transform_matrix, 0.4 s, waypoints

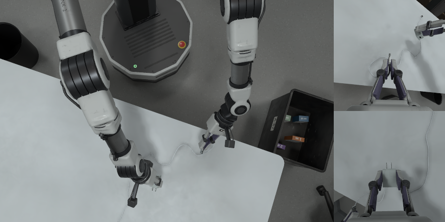R 766 -294 78, 42 12 -90, -55 -75 -36, 33. L 725 -72 87, 38 -63 -68, -55 -75 38, 5. Camera 663 -208 1108, -11 7 -99, 44 90 1
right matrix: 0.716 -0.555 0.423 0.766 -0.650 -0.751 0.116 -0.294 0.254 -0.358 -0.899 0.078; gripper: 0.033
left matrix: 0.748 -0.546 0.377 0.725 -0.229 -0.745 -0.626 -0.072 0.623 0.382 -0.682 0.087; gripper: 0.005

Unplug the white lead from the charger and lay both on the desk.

right matrix: 0.722 -0.587 0.367 0.754 -0.585 -0.801 -0.128 -0.394 0.369 -0.122 -0.921 0.059; gripper: 0.000
left matrix: 0.569 -0.710 0.416 0.738 -0.455 -0.692 -0.560 -0.066 0.686 0.129 -0.716 0.062; gripper: 0.000
